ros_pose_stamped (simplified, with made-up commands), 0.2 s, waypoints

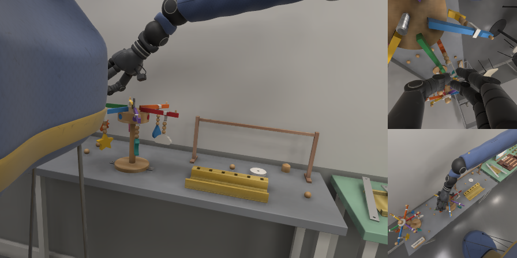R 638 114 255, -10 66 -74, -91 24 34, 2, tips 0 -14 176, 15 16 179, -15 6 176. Base. Camera -210 -390 404, 94 20 -26, 23 -97 9
pose: {position: {x: 0.6381, y: 0.1140, z: 0.2548}, orientation: {x: -0.524, y: 0.772, z: 0.324, w: 0.155}}
gripper: {position: 0.0023}
thumb: {thumb_x: 0.0000, thumb_y: -0.0138, thumb_z: 0.1761}
index: {index_x: 0.0152, index_y: 0.0163, index_z: 0.1785}
middle: {middle_x: -0.0152, middle_y: 0.0056, middle_z: 0.1758}
base: {forward: 0.0000, left: 0.0000, turn_left: 0.000}

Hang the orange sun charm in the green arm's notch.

pose: {position: {x: 0.6409, y: 0.1137, z: 0.2546}, orientation: {x: -0.525, y: 0.772, z: 0.323, w: 0.154}}
gripper: {position: 0.0000}
thumb: {thumb_x: 0.0000, thumb_y: -0.0074, thumb_z: 0.1736}
index: {index_x: 0.0152, index_y: 0.0080, index_z: 0.1754}
middle: {middle_x: -0.0152, middle_y: 0.0055, middle_z: 0.1762}
